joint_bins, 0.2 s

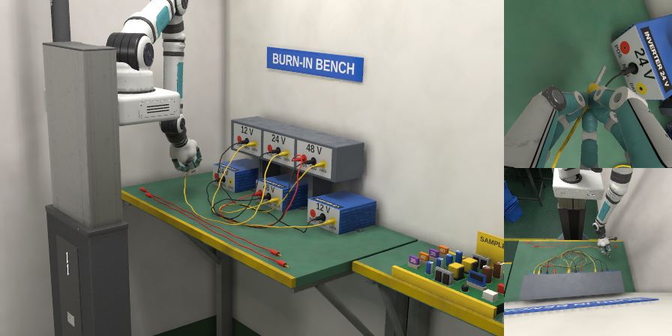R joints -36 59 127 1 -47 108, 452 286 118, 53 37 -76, 36 -91 -20, 7, tips 0 -11 146, 10 -3 145, 7 9 145, -6 12 146, -11 -6 146. Torso joints 902. Base. Camera -895 -1759 752, 60 76 -25, 78 -62 1

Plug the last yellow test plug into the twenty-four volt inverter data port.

125 129 123 153 131 133 0 128 128 128 128 128 128 128 128 128 128 128 128 128 128 128 128 128 128 128
